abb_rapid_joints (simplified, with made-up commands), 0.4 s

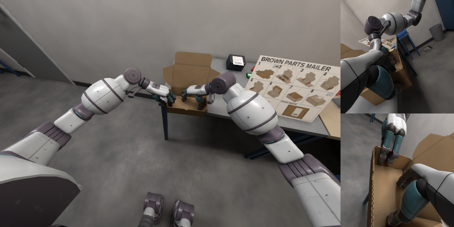R joints 65 32 -48 105 58 -69 -14, 673 -11 802, 1 0 -100, 43 90 1, 91, tips 22 2 153, 30 113 155, 5 115 154. L joints 52 46 -32 106 96 -65 -57, 616 133 820, 3 -33 -94, -8 94 -33, 9, tips 23 -48 151, 30 -77 155, 5 -77 155. Torso joints 439. Base. Camera 201 16 1380, 53 13 -84, 23 -97 0
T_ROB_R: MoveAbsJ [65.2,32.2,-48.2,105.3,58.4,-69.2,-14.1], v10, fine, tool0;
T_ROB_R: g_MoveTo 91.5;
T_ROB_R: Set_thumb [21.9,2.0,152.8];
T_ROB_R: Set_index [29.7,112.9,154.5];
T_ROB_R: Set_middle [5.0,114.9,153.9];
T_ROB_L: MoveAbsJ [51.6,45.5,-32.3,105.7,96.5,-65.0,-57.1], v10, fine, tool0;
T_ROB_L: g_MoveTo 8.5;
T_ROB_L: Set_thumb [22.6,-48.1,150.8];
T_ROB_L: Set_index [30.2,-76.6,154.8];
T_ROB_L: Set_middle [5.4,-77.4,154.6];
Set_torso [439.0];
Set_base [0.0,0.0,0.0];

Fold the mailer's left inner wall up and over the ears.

T_ROB_R: MoveAbsJ [64.4,32.2,-48.5,104.3,58.7,-68.3,-15.4], v30, fine, tool0;
T_ROB_R: g_MoveTo 89.1;
T_ROB_R: Set_thumb [21.1,3.4,153.1];
T_ROB_R: Set_index [30.6,111.9,154.7];
T_ROB_R: Set_middle [5.4,112.3,154.9];
T_ROB_L: MoveAbsJ [51.7,45.5,-32.1,105.4,96.8,-65.1,-57.4], v10, fine, tool0;
T_ROB_L: g_MoveTo 11.0;
T_ROB_L: Set_thumb [22.1,-46.6,150.8];
T_ROB_L: Set_index [30.2,-77.6,154.8];
T_ROB_L: Set_middle [5.4,-78.4,154.6];
